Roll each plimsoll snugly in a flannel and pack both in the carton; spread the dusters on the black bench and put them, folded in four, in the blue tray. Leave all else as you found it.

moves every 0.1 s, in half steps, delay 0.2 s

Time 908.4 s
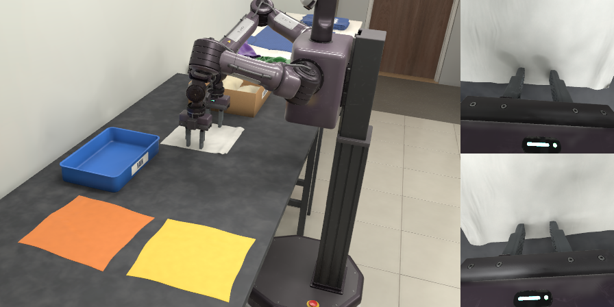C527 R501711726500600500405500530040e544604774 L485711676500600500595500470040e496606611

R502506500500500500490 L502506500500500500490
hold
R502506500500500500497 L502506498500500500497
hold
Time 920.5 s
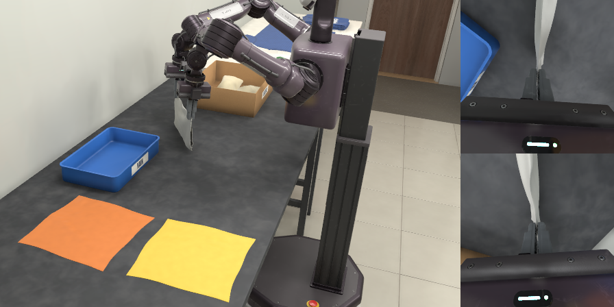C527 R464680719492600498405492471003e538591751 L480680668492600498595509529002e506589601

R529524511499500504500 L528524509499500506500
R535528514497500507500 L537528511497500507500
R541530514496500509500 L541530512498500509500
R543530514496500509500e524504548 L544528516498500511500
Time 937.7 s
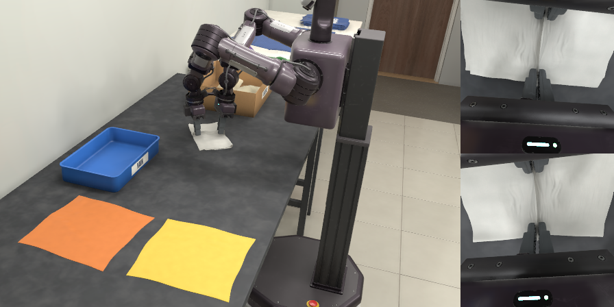C527 R507708704490599496471500596005e538614771 L486709698510599503530500404003e497601632

R500474500 L500474498
R500482500 L502482500
L502490500
hold
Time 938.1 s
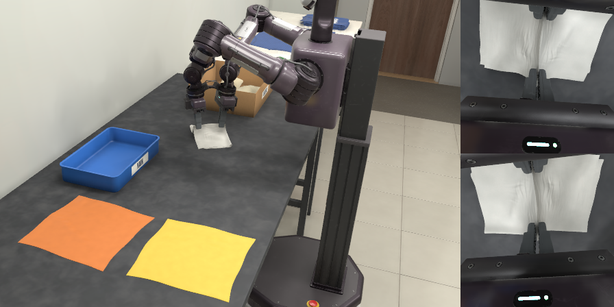C527 R507701704490599497471500596005e540610771 L486701698510599503530500404003e498597630

hold
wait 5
R502486502e504484497 L502486500
R502472502e509464494 L502472500
R504460499e510460490 L502460500
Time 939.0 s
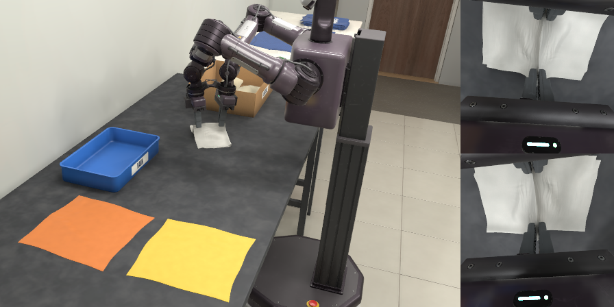C527 R507700704490599497471500596005e540610771 L486700698510599503530500404003e499597630

R504454497e511466494 L504454499
R502452500e512472498 L502452500
R500454502500498498500e512474500 L500454498
R497452505500490498500e518466499 L498452498500492500500
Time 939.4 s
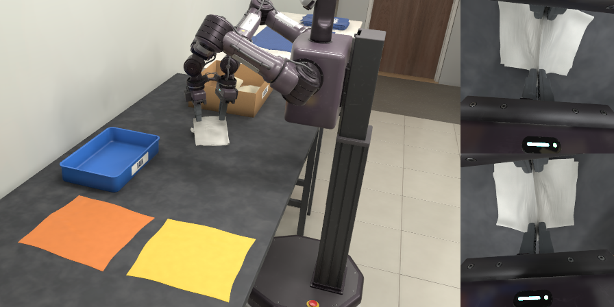C527 R507693704489599497470500596005e542602771 L486693698510599503530500405003e500592629

R491450508500482500500e524458497 L495452497500482500500
R486462511502478502500e520466500 L495462495500476500500
R484478511502476502500 L495476495500474500500
R482488512502474502500 L493488495500474502500
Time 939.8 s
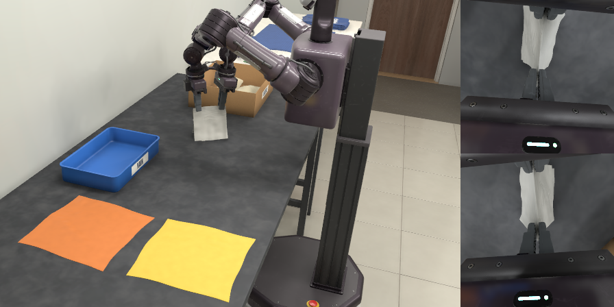C527 R506682705490599496464500593005e547594771 L485682698509599504536500407003e503588626

R482492514503472504500 L491492498502474502500
R484494513503472504500 L493494497502472502500
R484494511503474504500 L495494497503472504500e500500490
R481494510503474504500 L497494496503474504500
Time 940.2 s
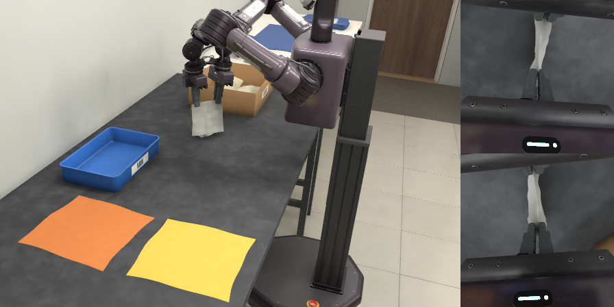C527 R502679708490599496446498584005e549591771 L483679697508599507554502416003e503588623

R482494512503472504500 L495494497503474504500
R482496512502472502500 L496496499502472502500
R482496512502474502500 L496496499502472502500
R481496510503474504500 L496496499501474504500
